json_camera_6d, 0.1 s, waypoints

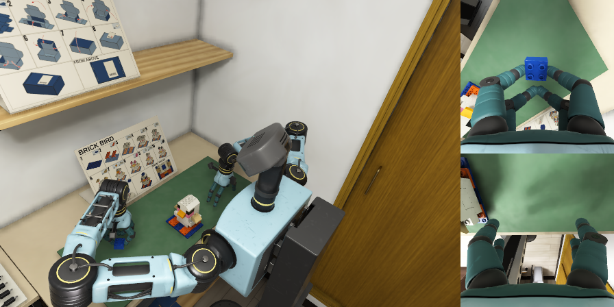R -37 177 1322, -13 79 59, 61 -41 68, 112, tips 19 -66 131, 19 66 131, -19 66 131, -19 -66 131. L -377 287 1032, -14 79 59, -98 -4 -18, 25, tips 18 19 130, 19 -22 131, -19 -5 127, -19 5 127. Base. Camera 1027, 14 -79 -59
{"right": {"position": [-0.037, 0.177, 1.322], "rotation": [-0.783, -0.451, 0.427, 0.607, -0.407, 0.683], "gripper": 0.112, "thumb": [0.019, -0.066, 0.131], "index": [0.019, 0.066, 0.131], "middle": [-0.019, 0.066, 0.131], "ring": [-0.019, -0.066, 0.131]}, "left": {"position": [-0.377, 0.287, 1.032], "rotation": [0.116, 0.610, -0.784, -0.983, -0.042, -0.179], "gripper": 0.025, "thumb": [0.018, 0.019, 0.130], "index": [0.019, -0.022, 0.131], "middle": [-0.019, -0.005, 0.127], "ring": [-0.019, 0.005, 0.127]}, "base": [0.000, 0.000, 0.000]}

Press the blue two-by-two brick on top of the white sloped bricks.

{"right": {"position": [-0.038, 0.183, 1.327], "rotation": [-0.783, -0.454, 0.426, 0.607, -0.406, 0.684], "gripper": 0.112, "thumb": [0.019, -0.065, 0.131], "index": [0.019, 0.066, 0.131], "middle": [-0.019, 0.066, 0.131], "ring": [-0.019, -0.066, 0.131]}, "left": {"position": [-0.299, 0.219, 1.080], "rotation": [0.400, 0.589, -0.702, -0.906, 0.139, -0.400], "gripper": 0.010, "thumb": [0.018, -0.006, 0.119], "index": [0.019, 0.018, 0.108], "middle": [-0.019, 0.021, 0.109], "ring": [-0.019, -0.022, 0.109]}, "base": [0.000, 0.000, 0.001]}
